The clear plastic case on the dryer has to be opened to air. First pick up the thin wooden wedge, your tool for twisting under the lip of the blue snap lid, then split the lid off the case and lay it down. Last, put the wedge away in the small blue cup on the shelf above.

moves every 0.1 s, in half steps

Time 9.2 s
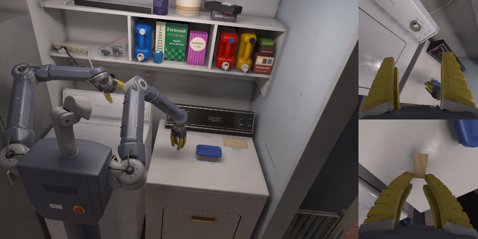C534 R521758553501600504571502430026e457644523 L420686582527575561567440544100e320641528

R604496504511478495500e565516512 L544538510506536498500
R606498502510478493500e558528515 L544540510508536497500
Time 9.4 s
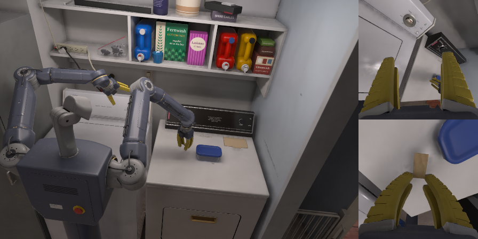C534 R532757553503600507577503436026e465645524 L425690583535573558572439533100e320646530

R605498505510478493500e558534515 L546540509508538497500
R605498505511478495500e559538514 L546540506508538497500
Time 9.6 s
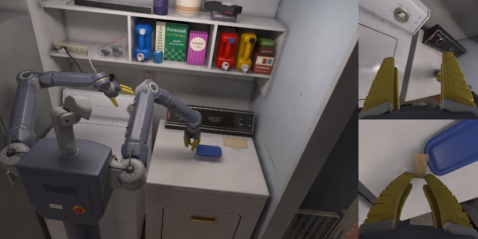C534 R541757554504599510581503441026e471649525 L429693583542572556575438524100e320652532

R605498505511478495500e572528504 L548542505509536496500
R605498505510478493500e589510493 L550544504508536494500
